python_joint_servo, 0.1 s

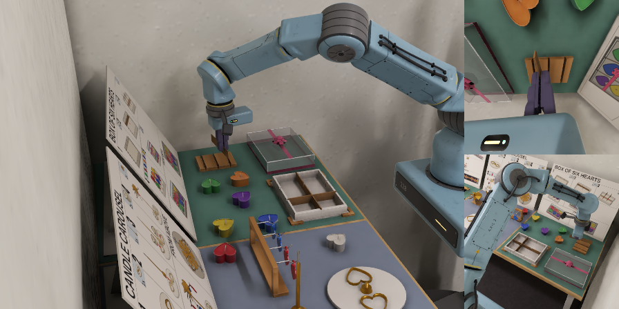R joints -10 53 -49 84 21 73 12, 619 -178 68, 0 -1 -100, 99 17 -1, 1. Torso joints 467. Camera 878 1160 745, -18 -87 -46, -97 23 -4
arm.servo_j([-0.170, 0.919, -0.850, 1.471, 0.374, 1.282, 0.212])
arm.gripper.move(0.001)
torso.move(0.467)

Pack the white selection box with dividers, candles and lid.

arm.servo_j([-0.255, 0.784, -0.806, 1.684, 0.350, 1.133, -0.044])
arm.gripper.move(0.000)
